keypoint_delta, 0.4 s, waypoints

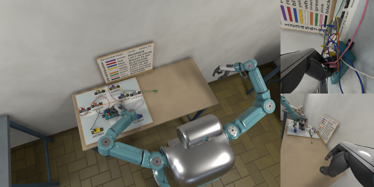R 535 1115 662, -28 95 -14, -85 -18 49, 15, tips 15 26 124, 15 68 126, 7 44 74. L -239 1302 454, -63 76 -17, 46 18 -87, 1, tips 10 -38 123, 15 -62 126, 7 -45 63. Base. Camera 1356, -2 90 43, 100 2 0

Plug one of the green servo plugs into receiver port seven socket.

R499500500505500498497499503t500499501i500500500m500500500 L499504498498498505502500497t507479492i505526490m500500500 B500500500
